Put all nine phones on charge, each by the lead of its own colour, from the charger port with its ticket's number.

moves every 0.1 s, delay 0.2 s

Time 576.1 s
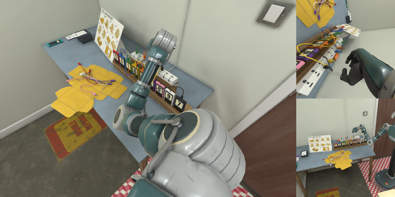C552 R516604408542578547426500567007t518531606i518563608m506543574r490540566l479539560e483613314 E442552

B521502547
B527503560
B529503564
R499499499500500500500 B527503560
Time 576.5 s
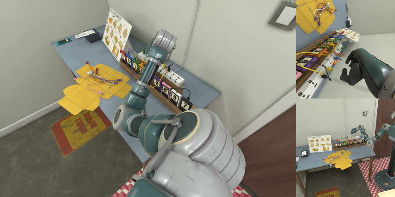C552 R515604408542578547426500567007t518531606i518563608m506543574r490540566l479539560e478613314 E442552

B522502549
B514501532
B506501513
hold
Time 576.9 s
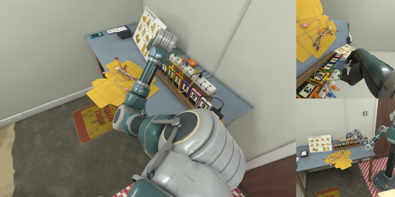C552 R516604408542578547426500567007t518531606i518563608m506543574r490540566l479539560e483613314 E442552

hold
hold
hold
hold
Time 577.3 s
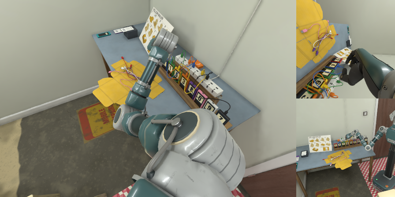C552 R516604408542578547426500567007t518531606i518563608m506543574r490540566l479539560e483613315 E442552

hold
R501499498
hold
hold
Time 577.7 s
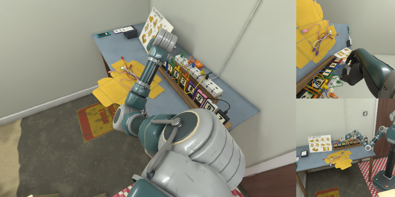C552 R516604408542578547426500567007t518531606i518563608m506543574r490540566l479539560e483613314 E442552

hold
R500502498
R500509498e501509501
R500517498e501518501
R500524499e501523501
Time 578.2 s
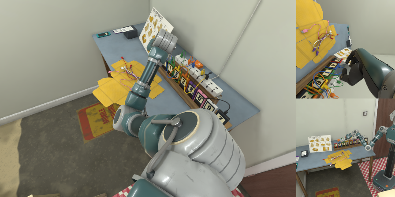C552 R516605408542578547426500567007t518531606i518563608m506543574r490540566l479539560e483613314 E442552

R501525499e501523500
R501524499e501523500
R500521498e501522501
R500517498e501520503
